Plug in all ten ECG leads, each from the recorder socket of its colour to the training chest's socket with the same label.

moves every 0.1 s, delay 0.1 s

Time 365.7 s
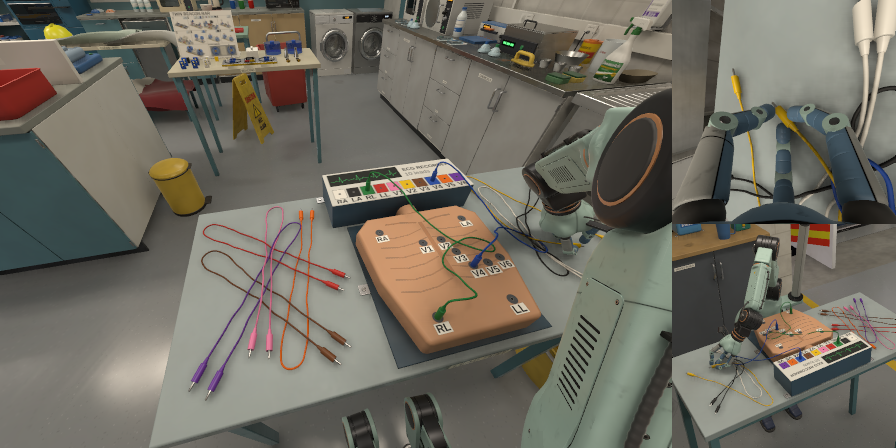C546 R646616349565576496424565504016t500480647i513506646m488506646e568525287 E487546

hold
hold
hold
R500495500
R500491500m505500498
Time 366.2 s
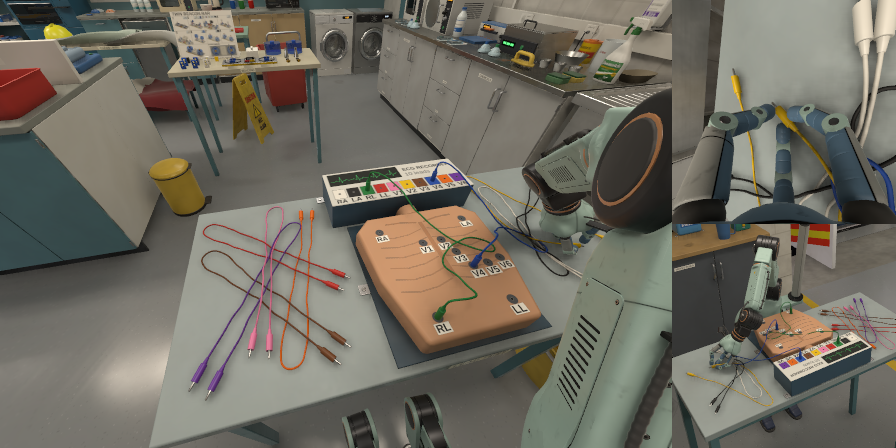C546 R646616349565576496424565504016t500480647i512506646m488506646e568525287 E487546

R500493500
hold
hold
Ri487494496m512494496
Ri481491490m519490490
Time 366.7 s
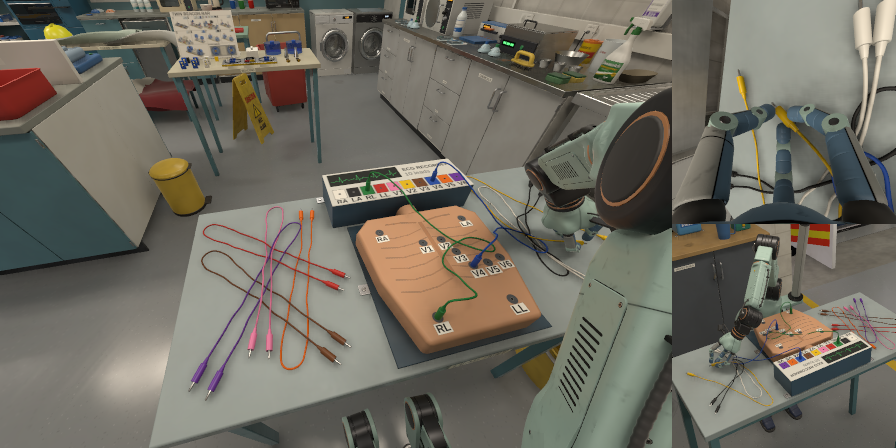C546 R646614349565576496424565504016t500480647i512506646m488506646e567524286 E487546

Rm519491490
Ri482496491m518496491
Ri482499492m517499492
hold
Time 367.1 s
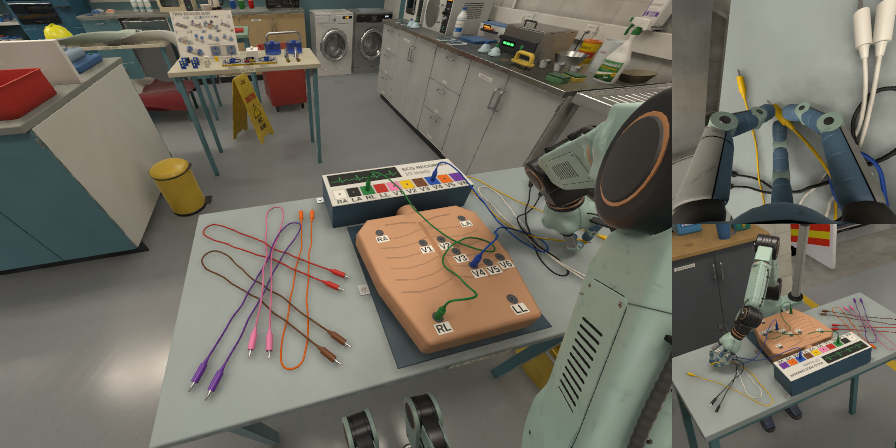C546 R646614349565576496424565504012t500480647i511500646m489500645e567524286 E487546

hold
hold
hold
R500493500
R499486500500501501500
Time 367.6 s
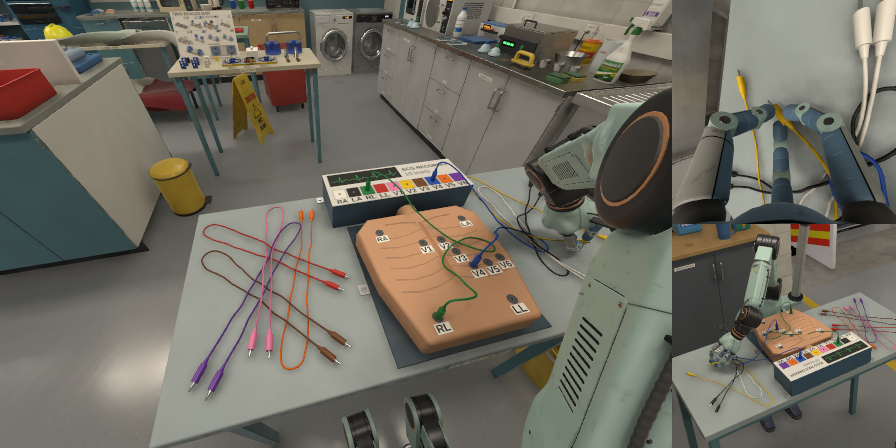C546 R646614349565576496424565504012t500480647i511501646m489501646e567524286 E487546

R497482500501505504500
R494481500501509506500
R491480500501513508500
R487479500501515510500
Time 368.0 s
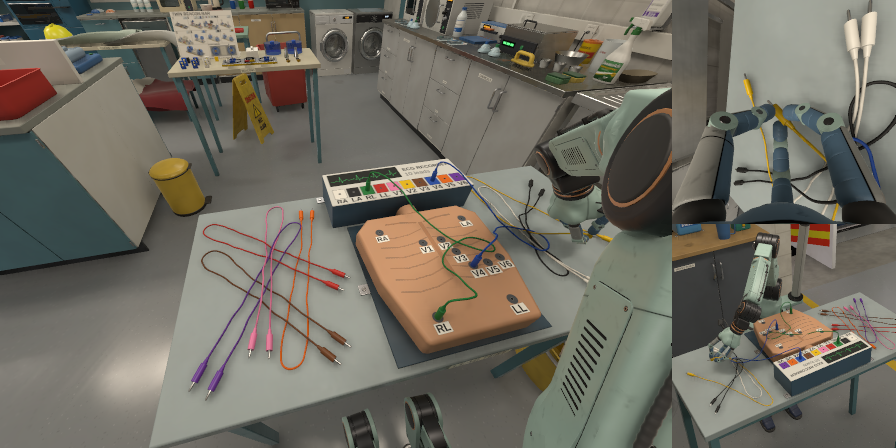C546 R645607349561579492421561510012t500480647i511501646m489501646e567523285 E487546

R484480499502515511500
R482482498503516510500
R481484498504516510500
R480485498504516510500
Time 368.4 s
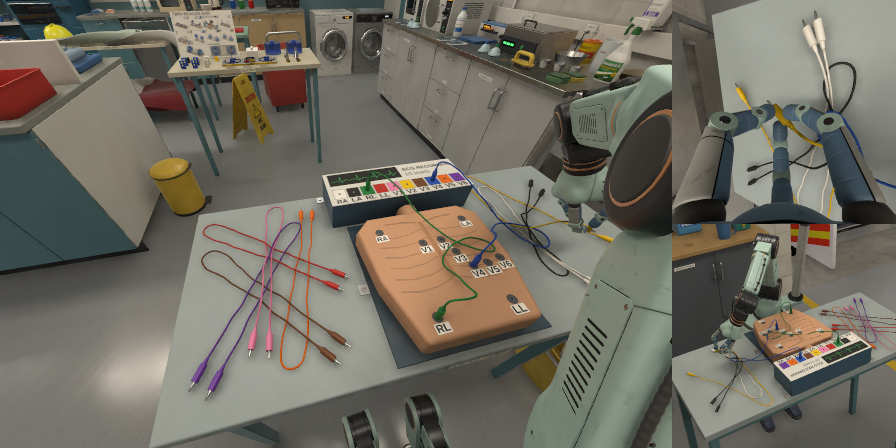C546 R638599348545588483418548530012t500480647i511501646m489501646e568523285 E487546

R479486498505516510500
R478488497505516510500
R478489497506516509500
R478490497506516508500
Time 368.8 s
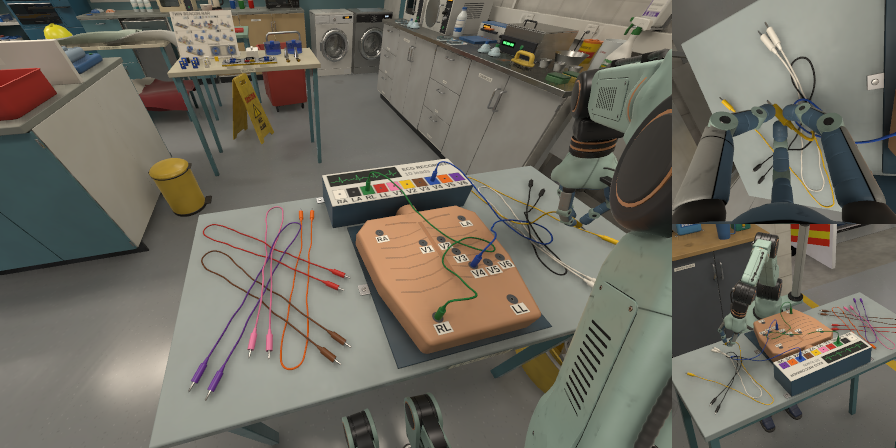C546 R628593347527594481422533553012t500480647i511501646m489501646e568523284 E487546

R477491496507515508500
R477492496507515508500
R477491497508516508500
R477493497508516507500
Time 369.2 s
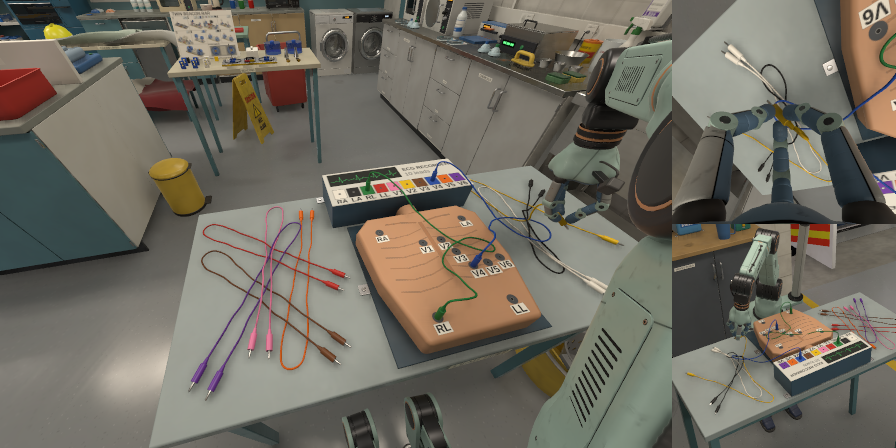C546 R617589346512598487434518573012t500480647i511501646m489501646e566520280 E487546

R476493496509516507500
R475494496509515506500
R475494496509515505500
R475495496509516505500
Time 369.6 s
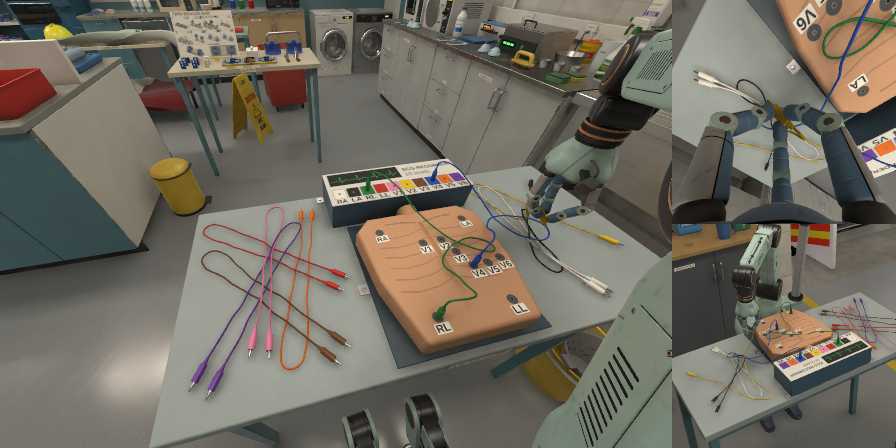C546 R606586344501600499452502588012t500480647i511501646m489501646e561515272 E487546

R475495495510516505500
R475495495510515504500
R474496496511516503500
R474497496511516502500
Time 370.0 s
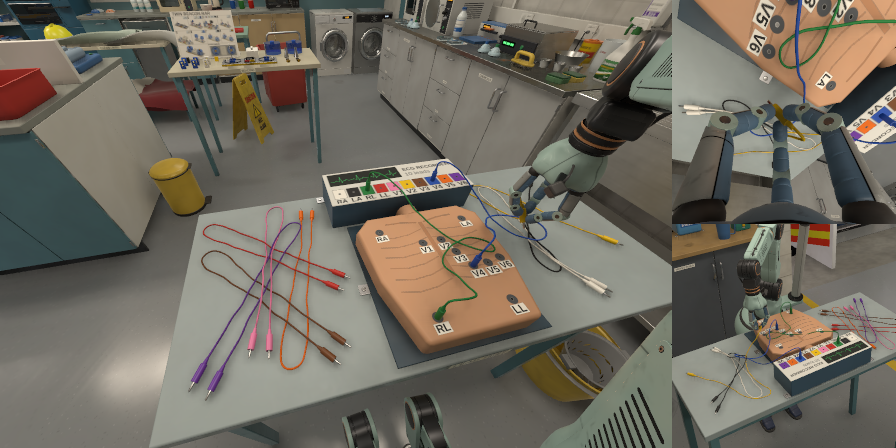C546 R595584343496599514475486596012t500480647i511501646m489501646e553511261 E487546

R474496495510515502500
R474497495510515501500
R473498496511516500500
R474498496511515500500
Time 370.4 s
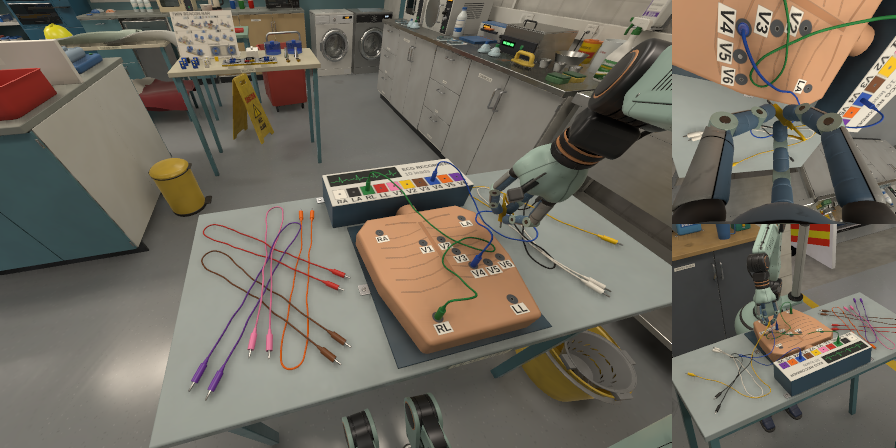C546 R584583341499595530498470595012t500480647i511501646m489501646e546509246 E487546

R475498496510515500500
R475499496509515499500
R477499496508513498500
R479500496508512498500
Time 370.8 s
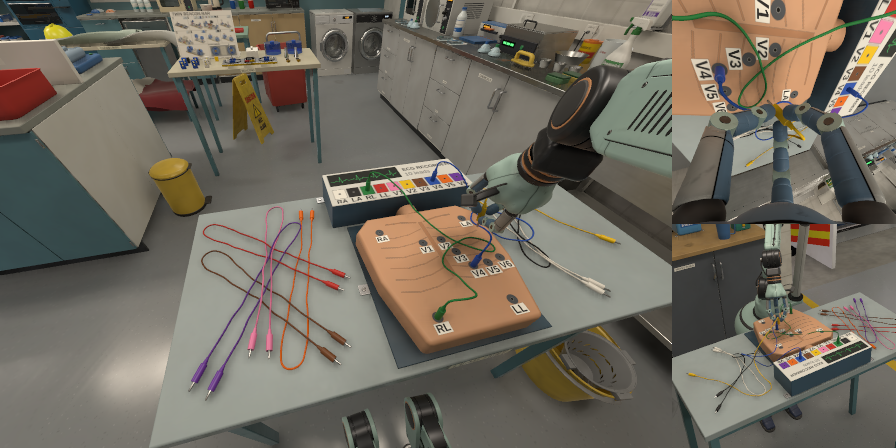C546 R573582340508589544519455587012t500480647i511501646m489501646e543509231 E487546

R482500497507511499500
R484500497506509499500
R484500498505508498500
R484501498505509498500
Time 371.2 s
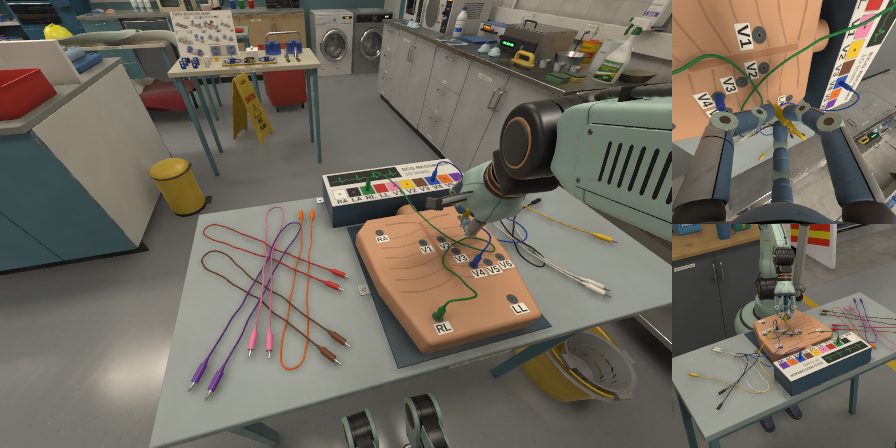C546 R565582339518584551531445578012t500480647i511501646m489501646e549509223 E487546

R485501498505509498500
R485501498506509497500
R484501498506510497500
R483502498506510497500
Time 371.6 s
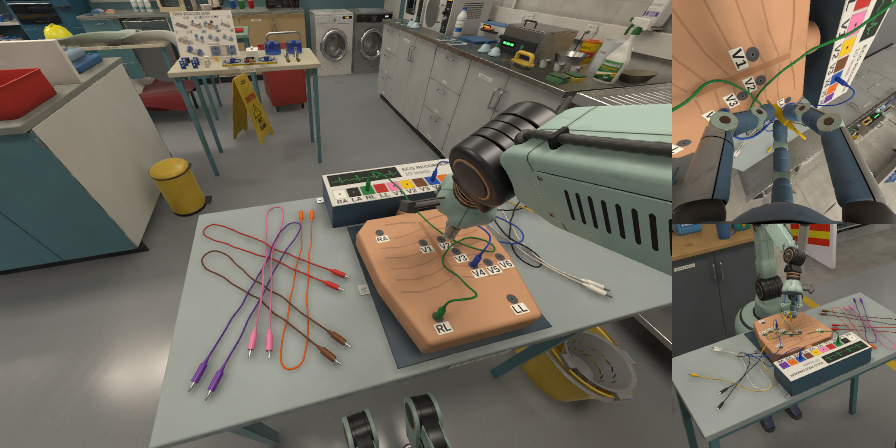C546 R559582338529578555538438569012t500480647i511501646m489501646e557509222 E487546

R483502498506510497500
R484502498505509496500
R486502498504507497500
R488503499502505498500
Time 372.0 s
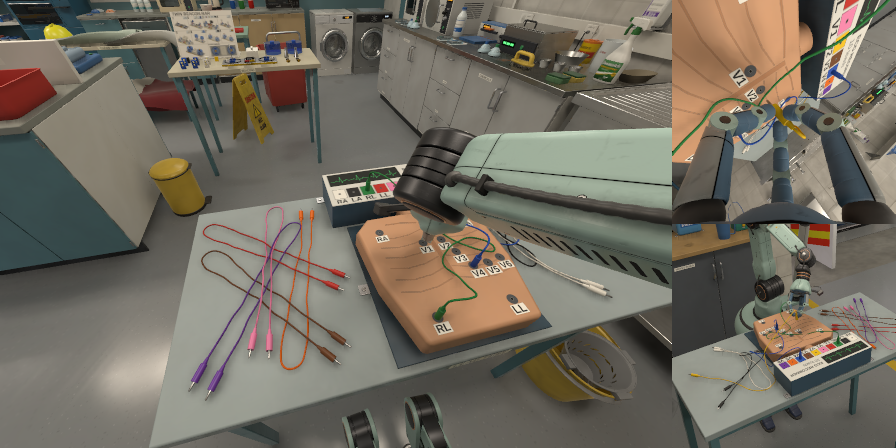C546 R552582337541572556544430557012t500480647i511501646m489501646e563508229 E487546

R492503499501503499500
R495503500
R497502499
hold
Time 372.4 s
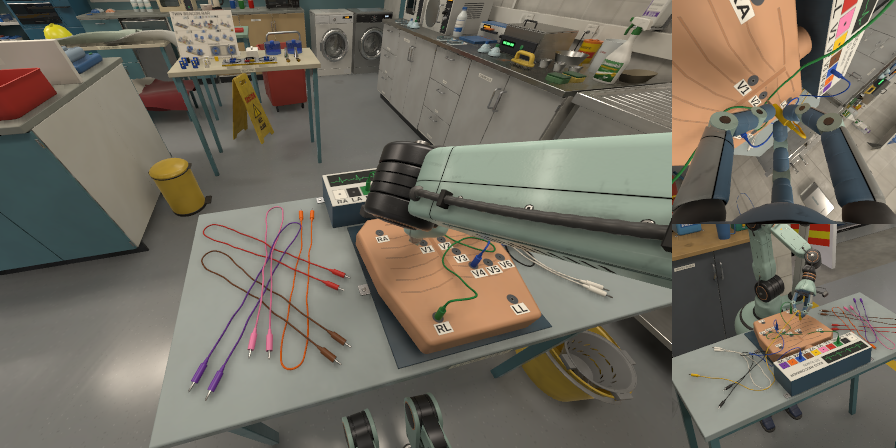C546 R548583337545570556545428553012t500480647i511501646m489501646e564508234 E487546

hold
hold
hold
R503506501501500499500
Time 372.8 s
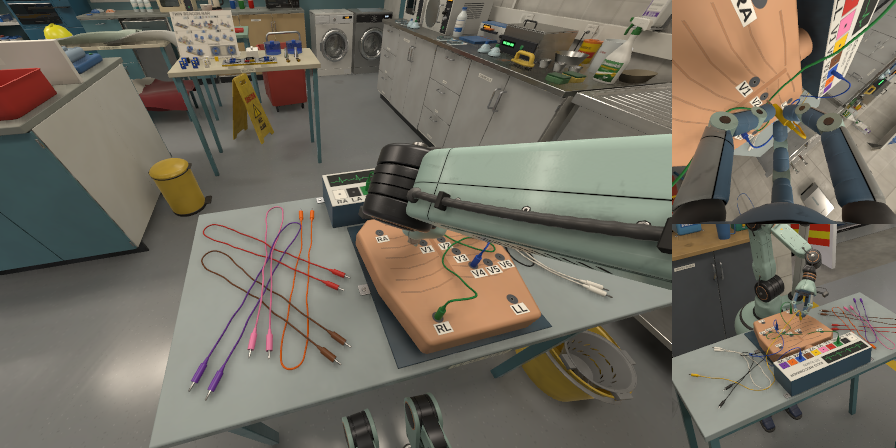C546 R548584337544570556545428553012t500480647i511501646m489501646e564508234 E487546

R507513503
R511518504501500498500
R515518504502500497500
R516515505
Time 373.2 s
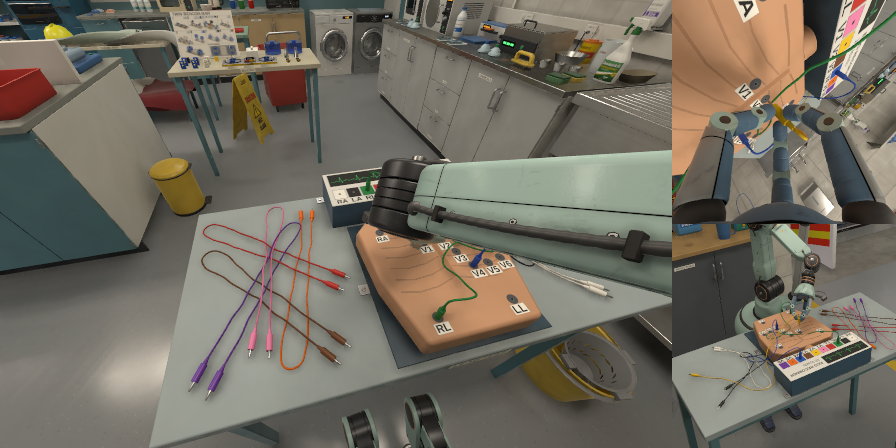C546 R551588338546568557544427552012t500480647i511501646m489501646e562508235 E487546

R514510504
R510504503
R507501502
R504500501
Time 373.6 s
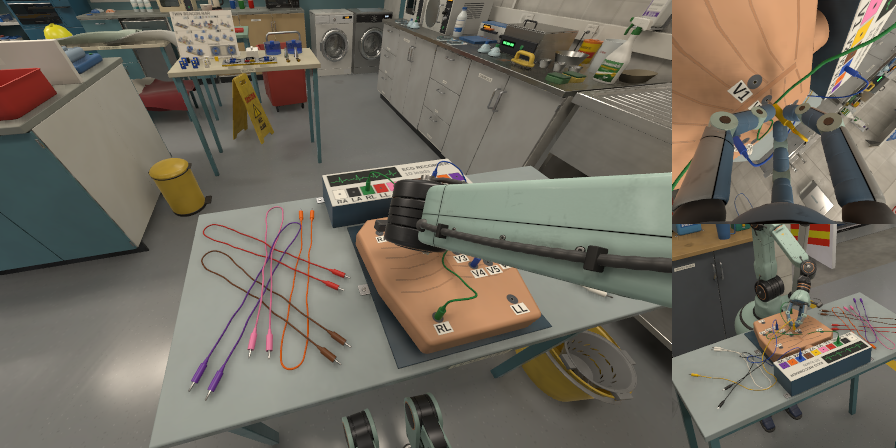C546 R557593340547567558542426552012t500480647i511501646m489501646e559508236 E487546

hold
hold
hold
hold
R501501501499500502500
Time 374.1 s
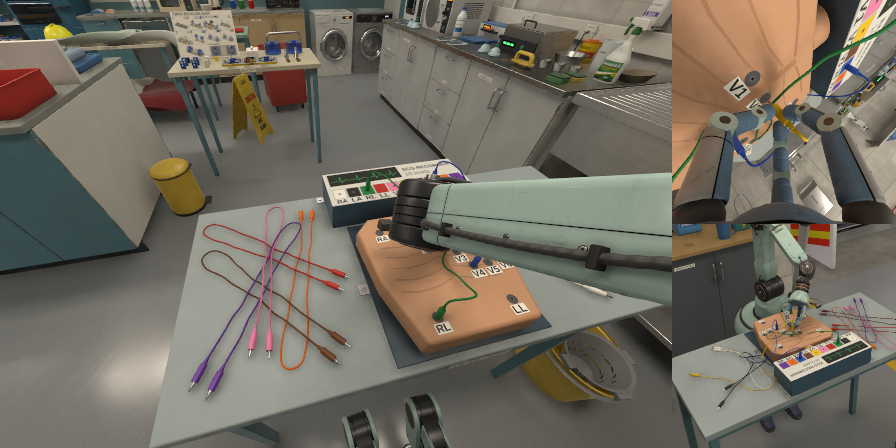C546 R558593340547567558542426552012t500480647i511501646m489501646e559508235 E487546

R502501501497500505500
R503502502497500505500
R503502502498500503500
R503502501
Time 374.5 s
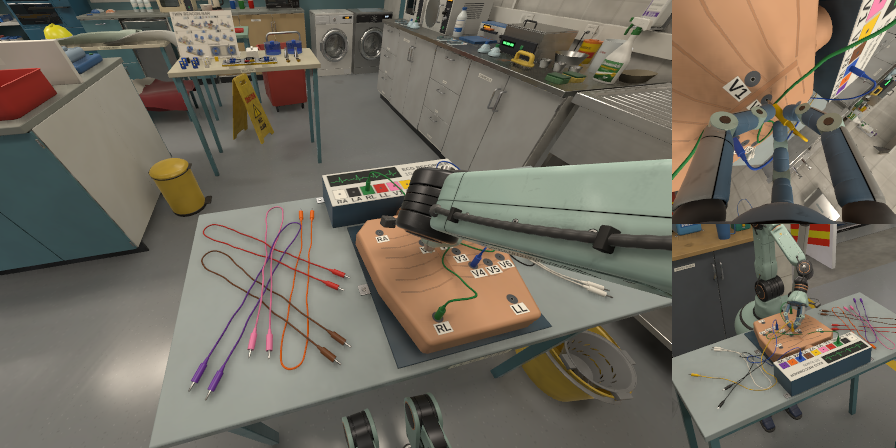C546 R558594341543571556546430554012t500480647i511501646m489501646e558508235 E487546

R503502501
R503503501
R503503501
R503502501
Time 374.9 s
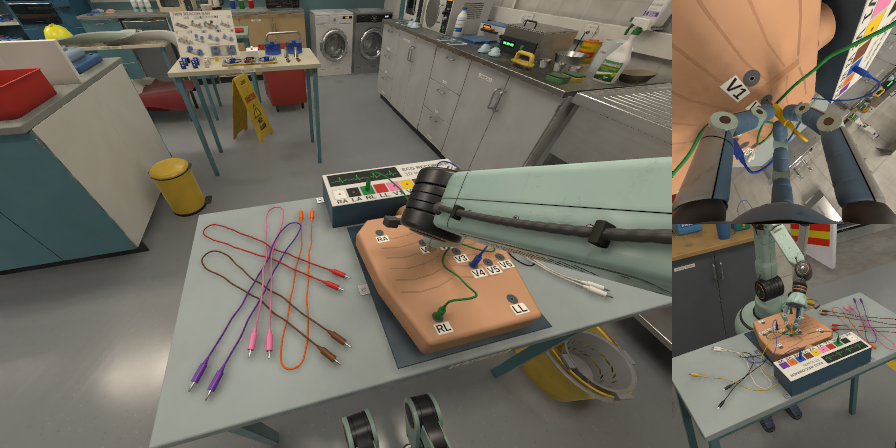C546 R560595341543572555547430554012t500480647i511501646m489501646e557508235 E487546

R502502500
R501503500
R500504500
R499504500
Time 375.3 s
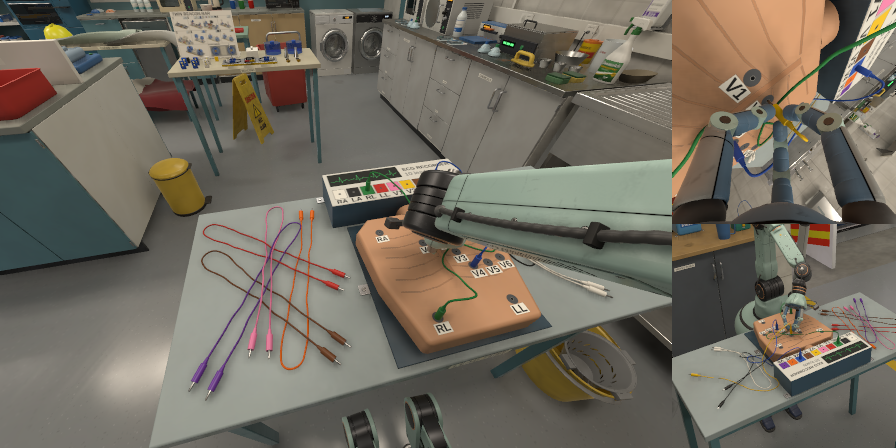C546 R561596341543572555547430554012t500480647i511501646m489501646e557508235 E487546

R499504500
R499505499
R499506499
R500505500
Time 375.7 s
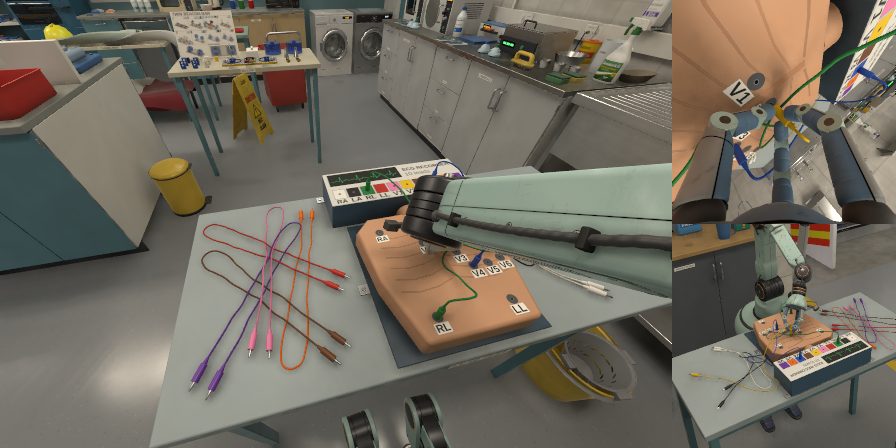C546 R560597341543571555547430554012t500480647i511502646m489502646e557508236 E487546

hold
hold
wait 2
R500502500499500501500i491499496m509498496
R500501500i499500500m501500500
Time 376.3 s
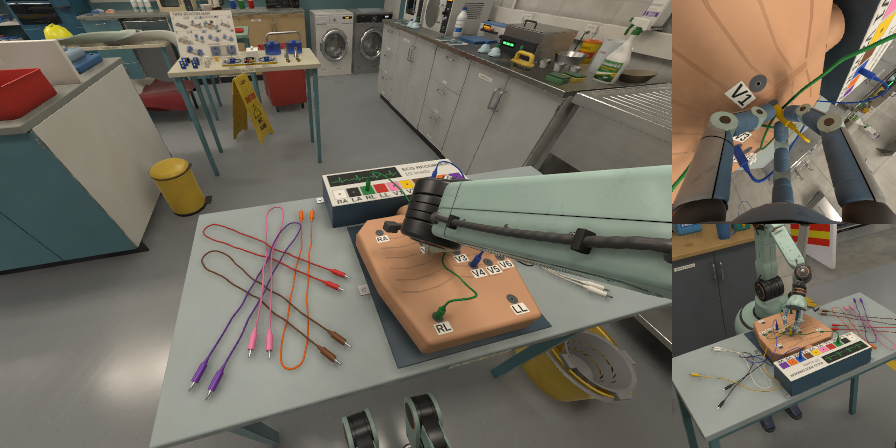C546 R560598341543571555547430554013t500480647i511502646m489502646e557508236 E487546

R501500501496500503500t500498500i502501500m498501500
R502499501492500506500t500496500i503502500m497502500
R502498502489500508500t500499500
R502496502488500510500t500502500
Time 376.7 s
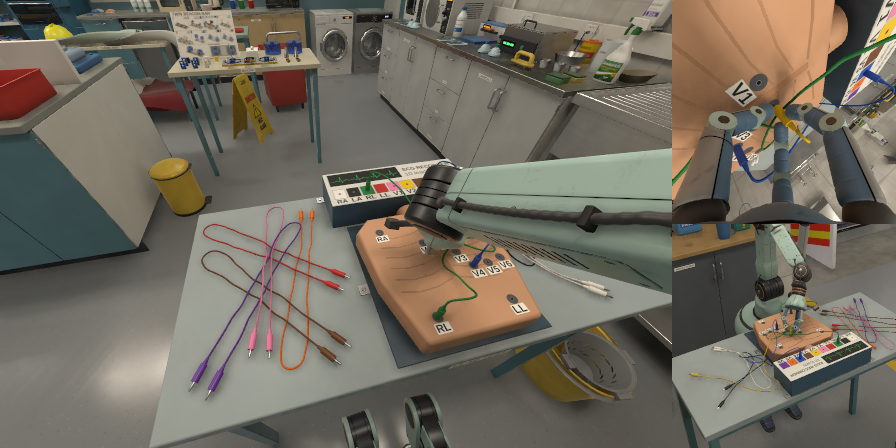C546 R560598341539577550550436558017t500478647i513503647m487503646e556508236 E487546

R502495502486500511500
R501496502485500511500i504503500m497503500
R501496503485500511500i503504500
R502496503486499511500m498503500
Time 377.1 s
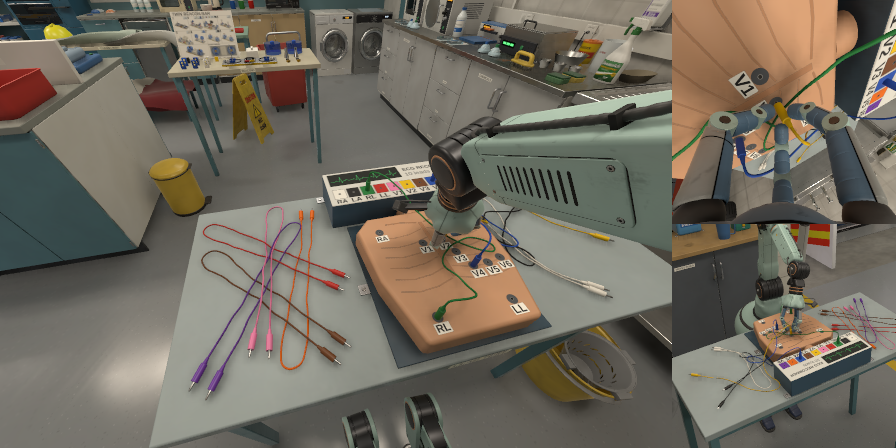C546 R561597341526591533558458569019t500480647i515505647m485505646e552508240 E487546

R502496502486499512500i501503500m499503500
R501497502486499512500i500502500
R501497503487500510500
R502498502489500508500m500501500
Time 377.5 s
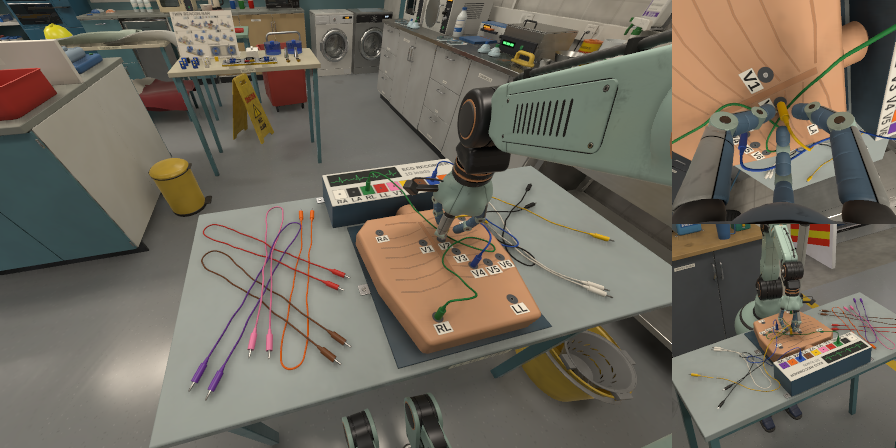C546 R561595342509599513563484576023t500480647i517509647m483509646e550509250 E487546

R502499501493500505500
R501499500495500503500
R500499500497500502500
hold
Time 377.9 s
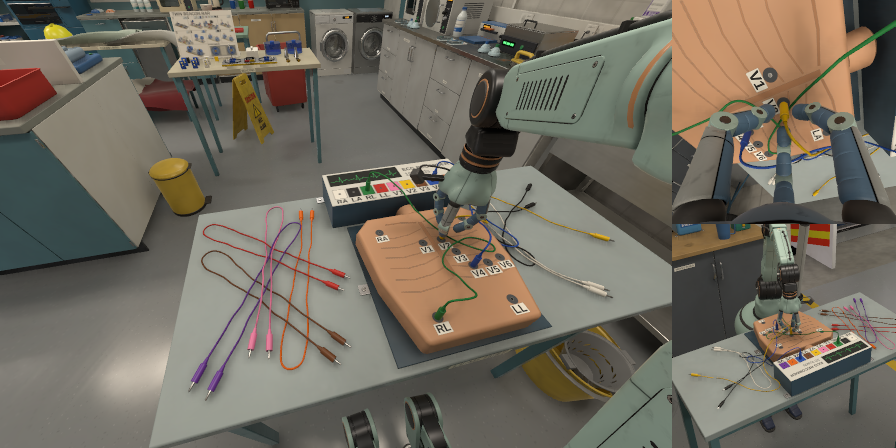C546 R561594342501600501563499577024t500480647i517510647m483510646e551511258 E487546

hold
hold
R502500500t500506500i496498500m504498500
R503500500501500499500
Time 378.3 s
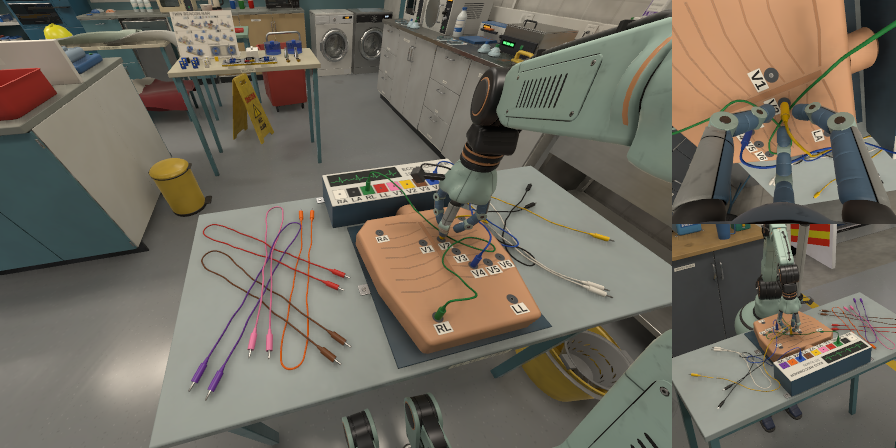C546 R561594342500600500563500577023t500480647i517510647m483510646e551511259 E487546

Rt500506500i495498500m504498500
R501500500t500506500i495498500m504498500
Rt500506500i496497500m504498500
Rt500506500i495497500m504498500
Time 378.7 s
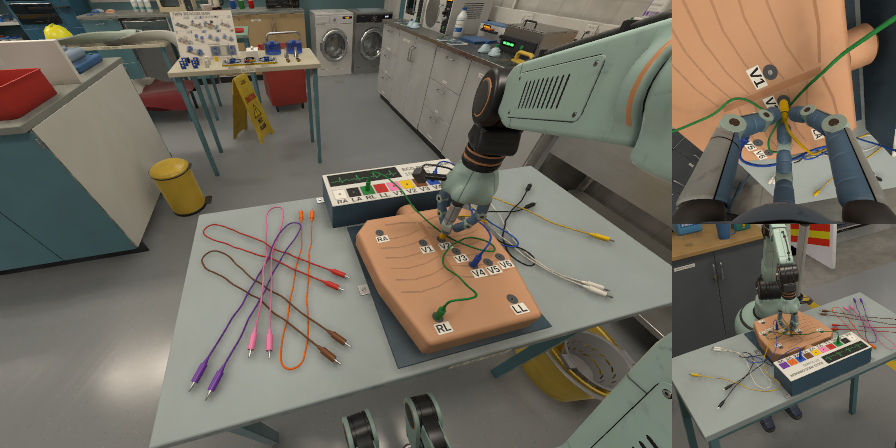C546 R562594342501600500563499577010t500488647i512507647m488507647e551511258 E487546

R499500500t500502500i495497500m504497500
R498501499t500500499i500500499m504497500
R497501499m505497500
R497501499t500502499i498498499m503498500
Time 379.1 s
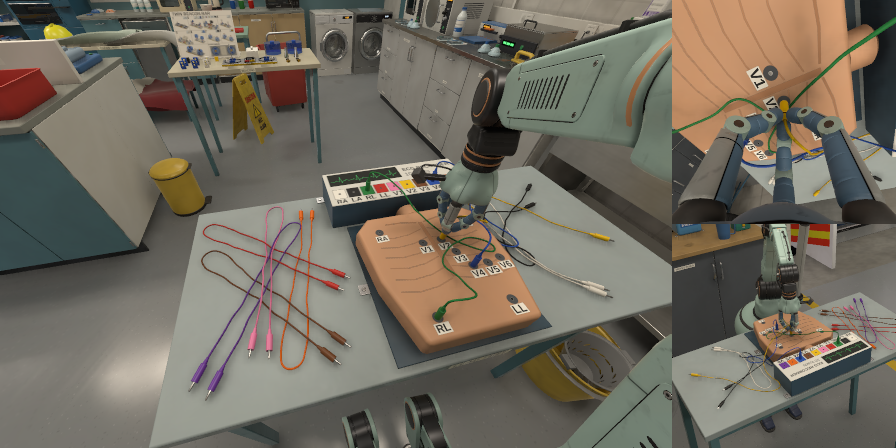C546 R562594342501600500563499577005t500490647i510506647m492504647e551511258 E487546

R498501499t500508496i490493495m507496495
Rt500513494i483490491m512494491
R500505500t500514493i483489489m514492489
R501508500
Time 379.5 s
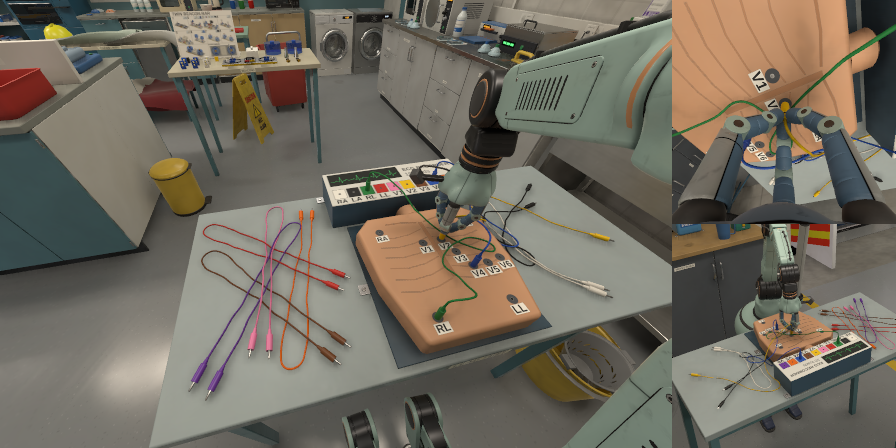C546 R561595342501600501563499577001t500492646i509506647m494503646e551511258 E487546

R501511500t500514492i482488488m515492489
R500513500t500516491i480487486m517491488
R500513500t500517490i478486484m519490486
R500513500i479486485
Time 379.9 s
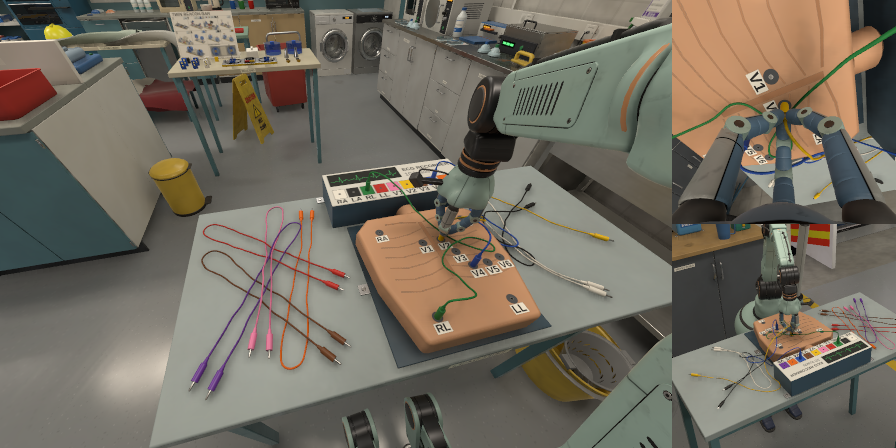C546 R561597342501600501563499577000t500492646i508506646m494503645e551511258 E487546

hold
Rt500515492i481488488m516492489
Rt500510495i486491493m511494494
Rt500506497i492494496m506497497
R499512500t500505498i493494497m505498498
R500508500
R501503500
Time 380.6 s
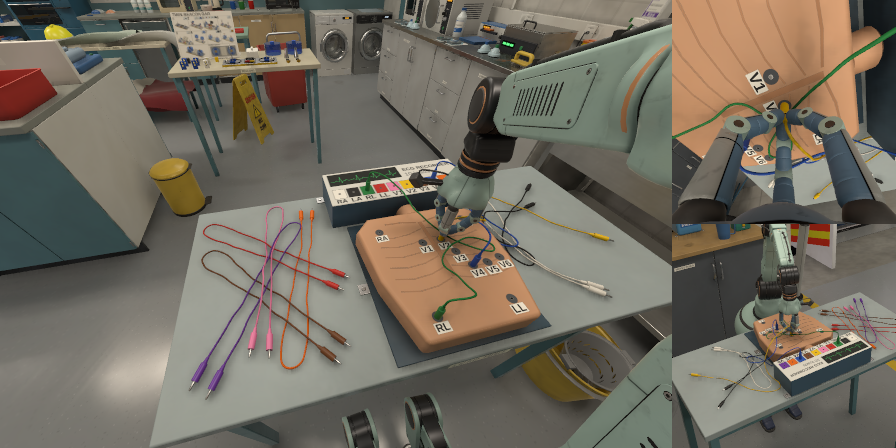C546 R561597342501600501563498577001t500492646i508507646m494503645e551511258 E487546

R501501501
R500499501t500507497i491493496m507497497
R500498500t500508496i490493494m508496495
Rt500509495i489492493m509496494
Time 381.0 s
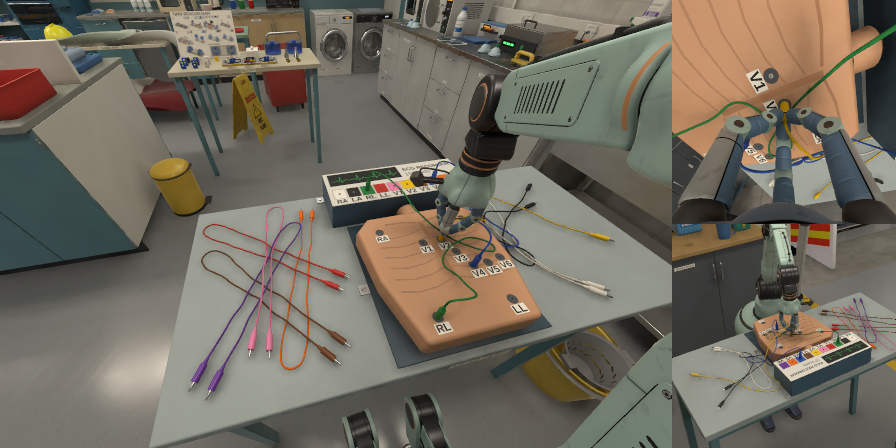C546 R561596342500600500563499577002t500491647i508506647m493503646e551511258 E487546

Rt500510495i488491492m510495494
Ri487491492m511495494
Rt500511494i486490491m512494493
Rt500512494i485490490m513493492
Rt500510494i487491491m511495493
Rt500502497i496496495m502500497
Rt500492499i505501499m492505500
Rt500490500i509503500m489507501
Rt500489501i509504501m489507502
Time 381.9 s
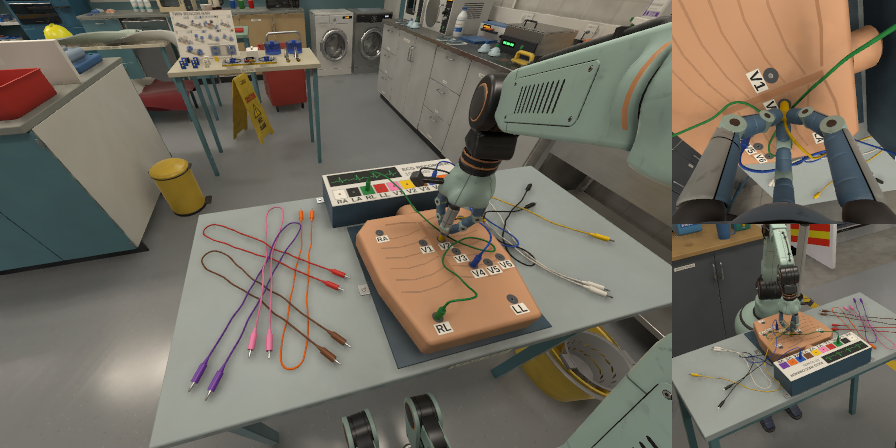C546 R561596342501600500563499577007t500487645i510507646m491505645e551511258 E487546

Rt500495501i506503501m494504502
Ri502501500
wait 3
R500498500m501500499
R500496500
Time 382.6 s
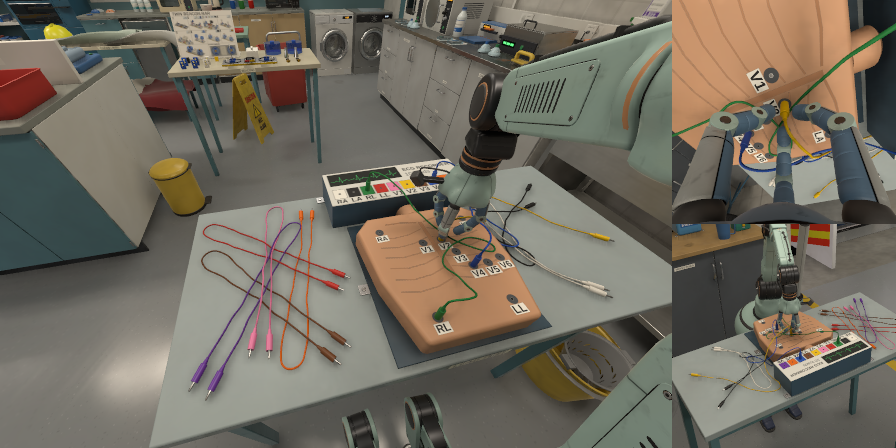C546 R561596342501600500563499577024t500480647i517510646m482510647e551511258 E487546

R500495500
R500496500
R500497500
hold
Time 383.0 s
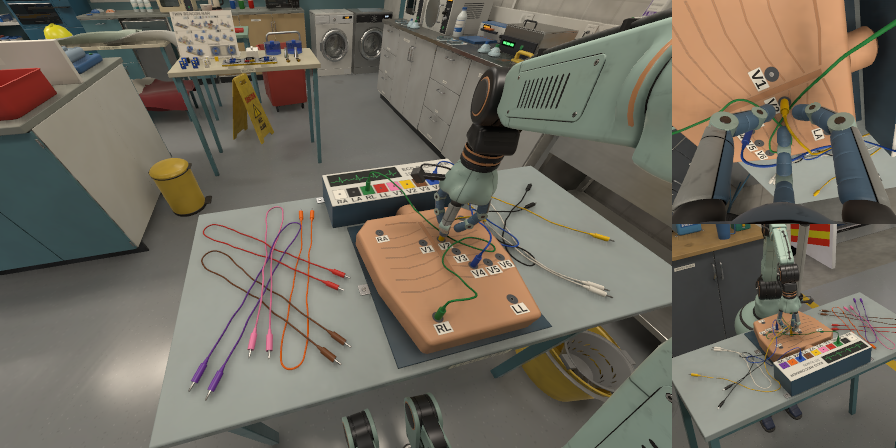C546 R561594342501600501563499577023t500480647i517510646m484510646e551511258 E487546

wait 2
Rt500503499i497498499m502498499
Rt500508497i491495496m509495496
R500498500t500503499i496498499m504498499
R500495500t500507497i491495496m509495496
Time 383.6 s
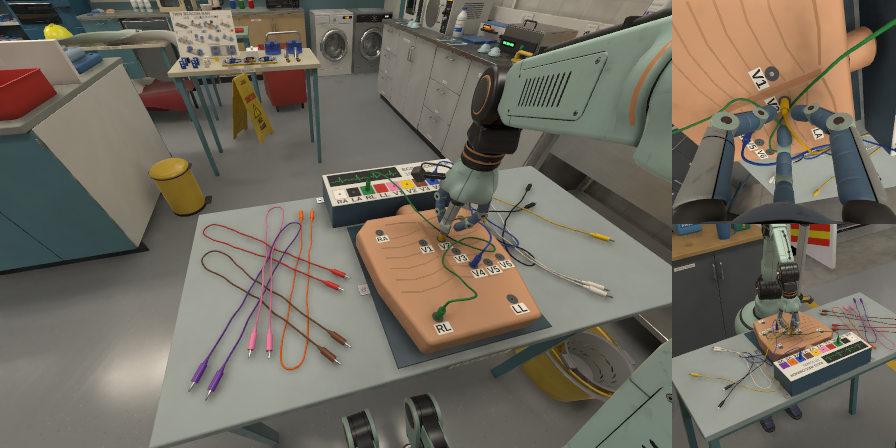C546 R561594342501600500563499577017t500483646i514508645m486508645e551511258 E487546

R502489502t500497502i504502503m496502503
R506480504t500496502m495503503
R512477508499497501500i506504503m493504503
R518481512498492501500i503502501m497502501
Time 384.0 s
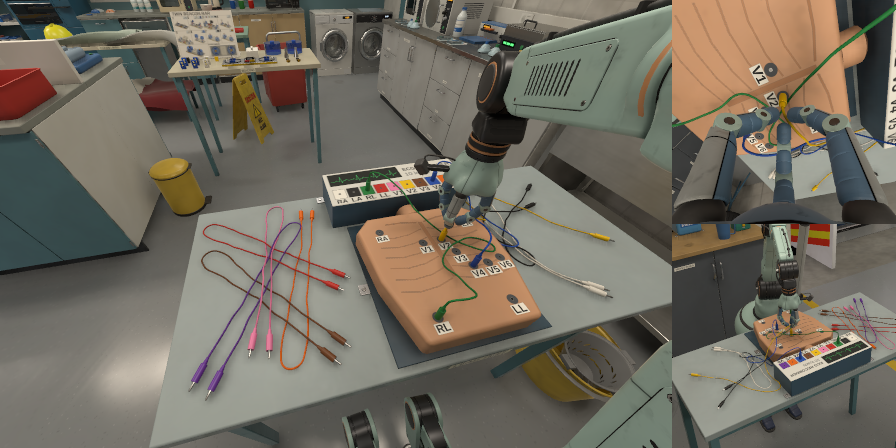C546 R563588342501600501563499577014t500484646i513507646m487507646e551511257 E487546

R520487514498487502500
R519492513497484502500
R517496511496483502500
R516499511496482502500
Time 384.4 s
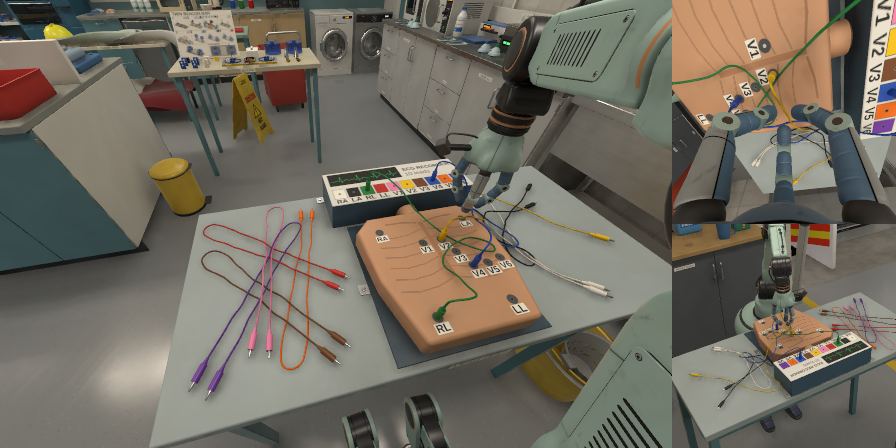C546 R570582348498600497549504587020t500482647i516509647m484509647e553513265 E487546

R516500511496482501500
R516500511496482501500
R516501511496482501500
R515502511495482501500
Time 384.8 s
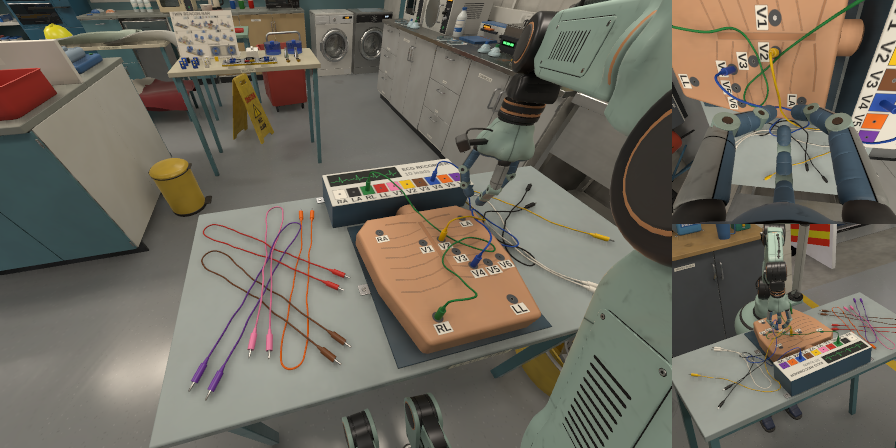C546 R577581352497599490524511597020t500482647i516509647m484509647e556517275 E487546

R515502511495482500500
R515502511496482500500
R515503511496483500500
R516503511496482499500
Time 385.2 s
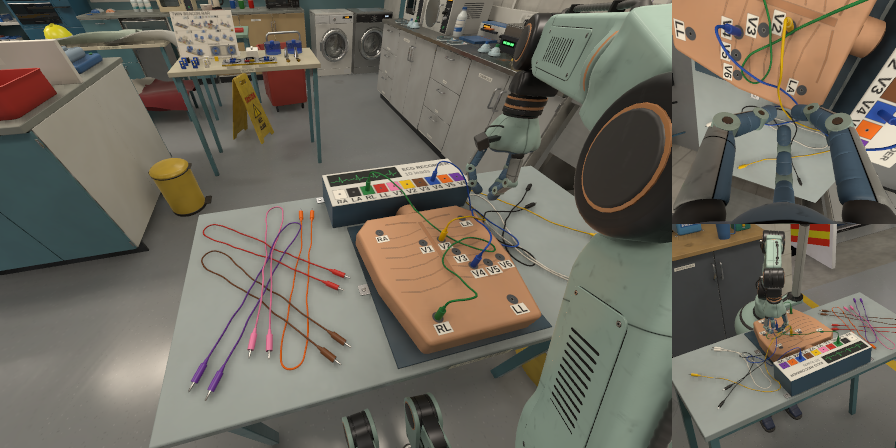C546 R584582357500598482497518598020t500482647i516509647m484509647e560522284 E487546

R515504511496482499500
R515504510496482499500
R515504511495482498500
R515503511496482498500
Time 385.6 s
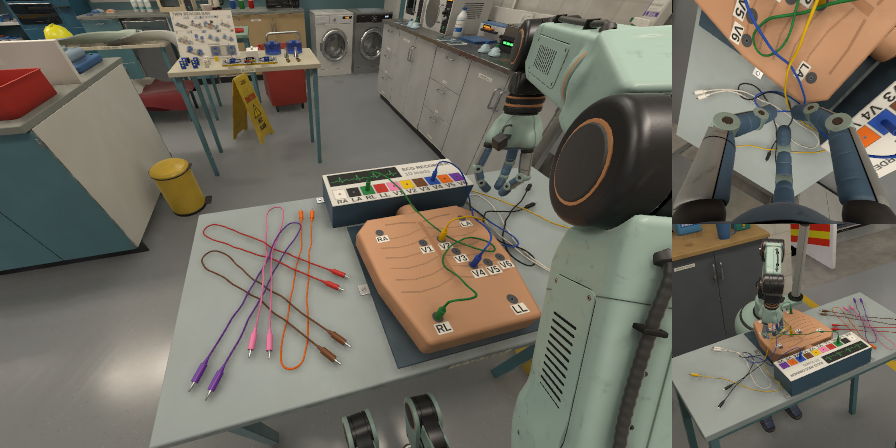C546 R591584361507597477471524593020t500482647i516509647m484509647e563528292 E487546

R514504510496483498500
R514504509496483497500
R514505510497482497500
R514505511497482497500
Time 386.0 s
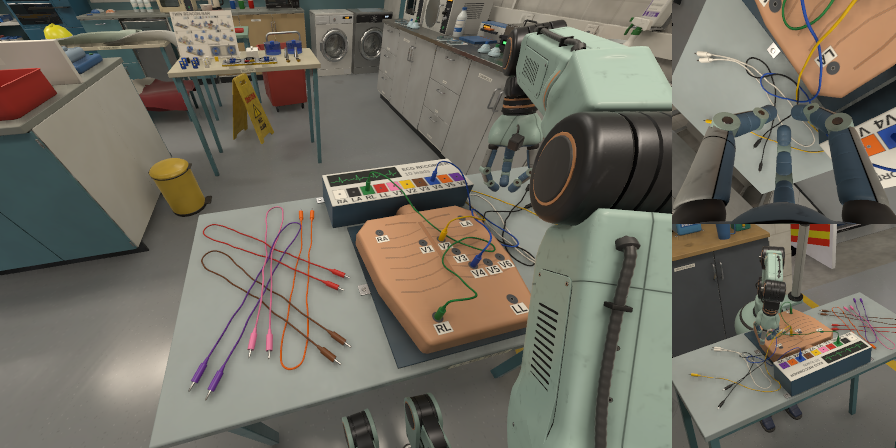C546 R598585366516595473448531580020t500482647i516509647m484509647e565533299 E487546

R515505510497482496500
R515505510497482496500
R514505510497482496500
R514505510497483496500
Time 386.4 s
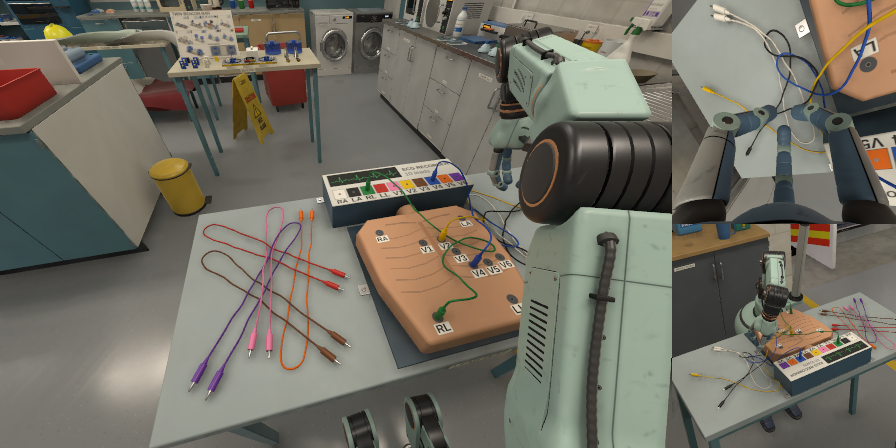C546 R605587370528593475431538561020t500482647i516509647m484509647e566537302 E487546

R514506509498482496500
R514506509499482496500
R514505509499482496500
R514506509499483496500
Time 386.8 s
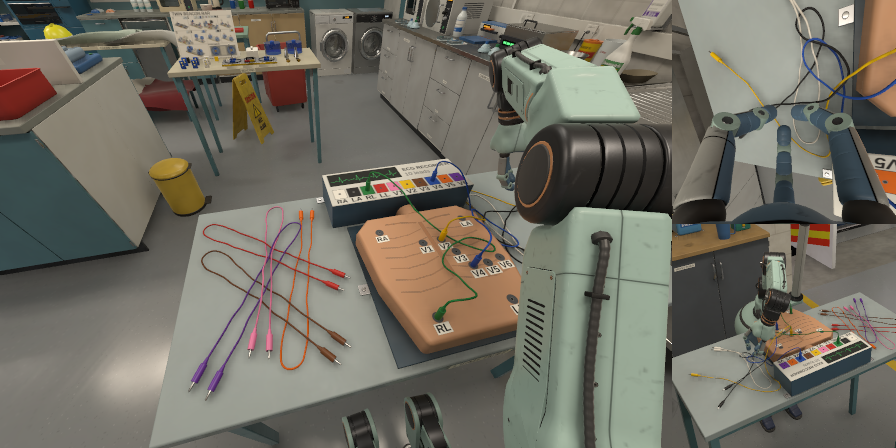C546 R611589375539590481419544539020t500482647i516509647m484509647e565537303 E487546

R514506509499483495500
R515506509499482495500
R514506509499482495500
R514507509500482495500
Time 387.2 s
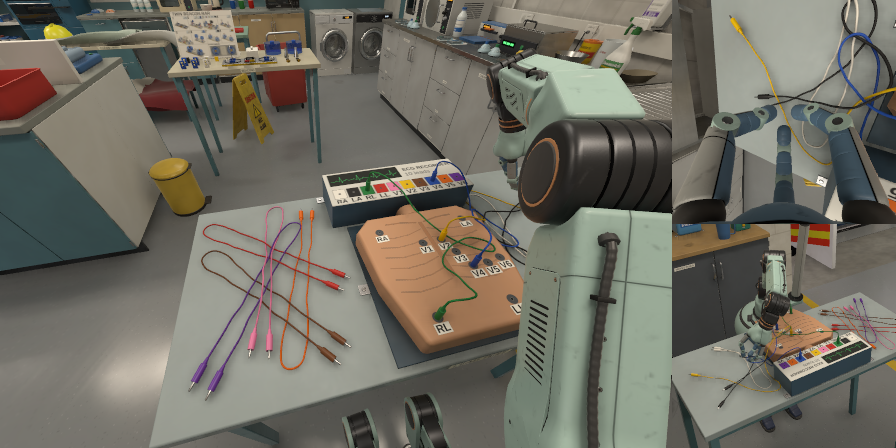C546 R618592379549587491415550516020t500482647i516509647m484509647e565535301 E487546

R514507508501482496500
R514507508501482496500
R514507508501482495500
R514507509501482495500
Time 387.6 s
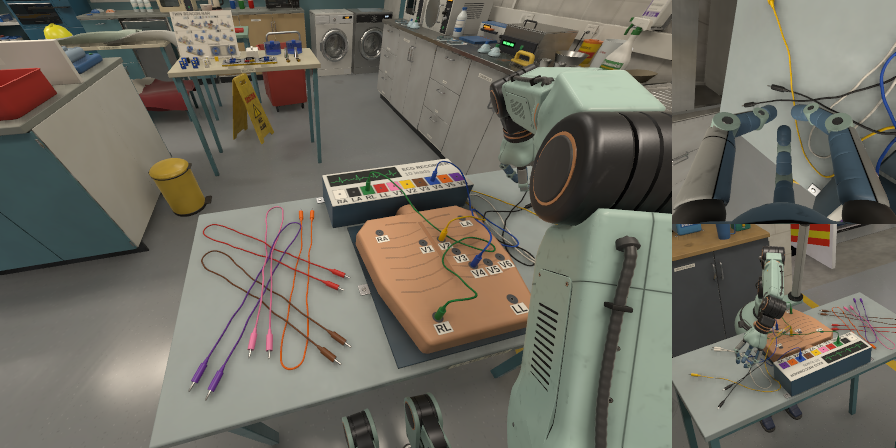C546 R624595383555583505417556493020t500482647i516509647m484509647e565532298 E487546

R515508508502482495500
R514508508502482496500
R514508508502482496500
R514509508502482496500
